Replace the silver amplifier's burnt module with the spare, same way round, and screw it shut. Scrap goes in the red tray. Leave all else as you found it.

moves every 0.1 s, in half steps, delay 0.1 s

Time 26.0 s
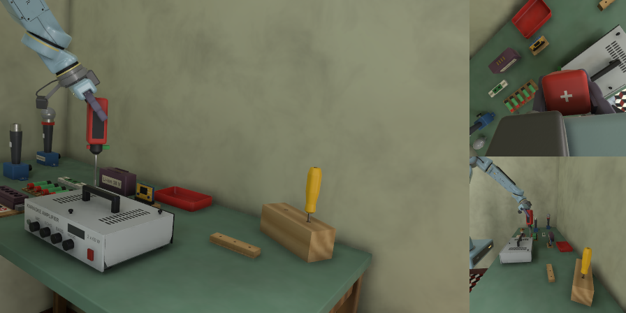C510 R420523482552580528548500412041e382437400

hold
hold
hold
hold
hold
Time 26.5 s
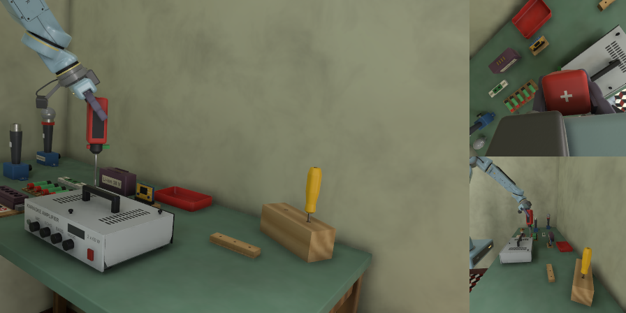C510 R420523482552580528548500412041e382437400

hold
hold
hold
hold
hold
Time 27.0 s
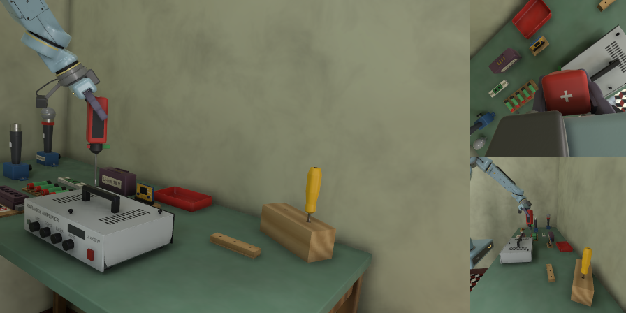C510 R420522482552580528548500412041e382437400

hold
hold
hold
hold
hold
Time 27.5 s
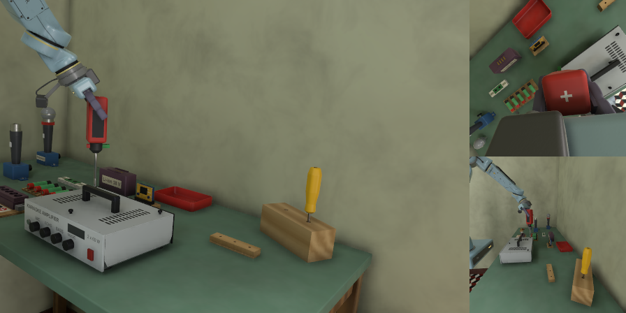C510 R420522482552580528548500412041e382437400

hold
hold
hold
hold
hold
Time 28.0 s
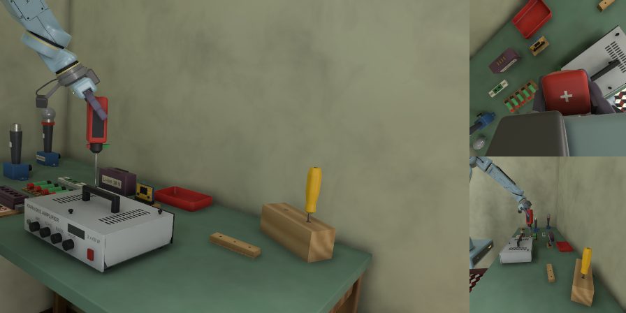C510 R420522482552580528548500412041e382437400

hold
hold
hold
hold
R506496500
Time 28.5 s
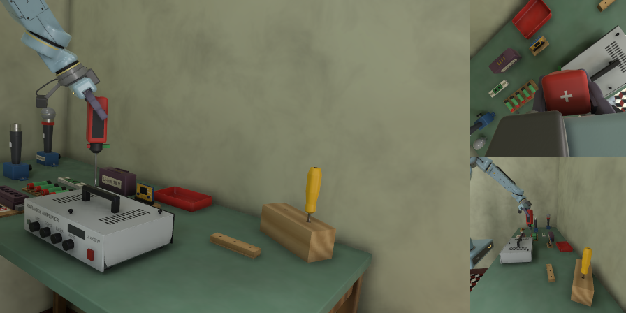C510 R420522482552580528548500412041e382437400

R515474500
R548462500
R580466500
R602482502
R606492501
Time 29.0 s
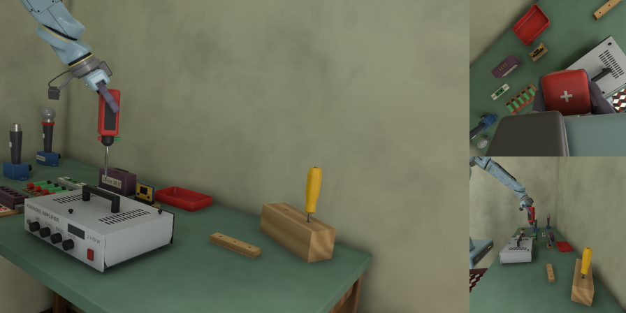C510 R433516482551581528548500412041e387437398

R604498502
R606498501
R606498501
R606498501
R607500503
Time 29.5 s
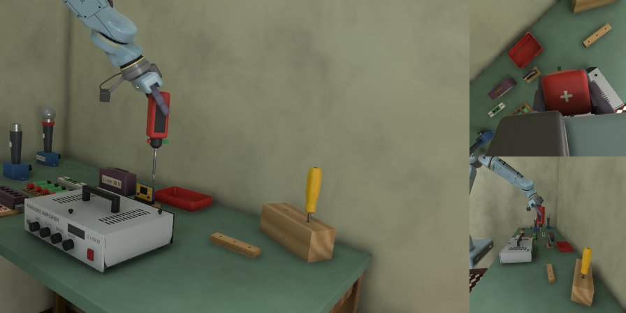C510 R462516481551581528548500412041e399441404

R607498503
R606498501e569528511
R604498502
R608498500
R606498501
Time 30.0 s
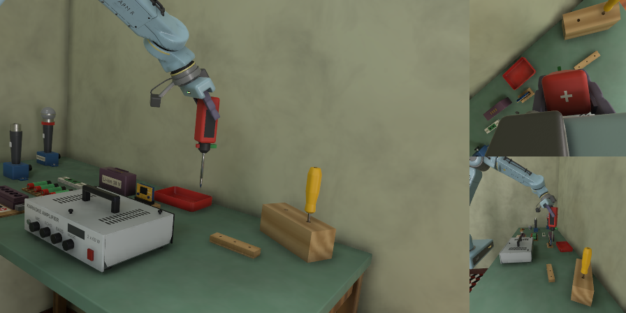C510 R491516481551581528548500412041e418449407

R604498502
R605500503
R605500503
R602500502
R600502503501498497500
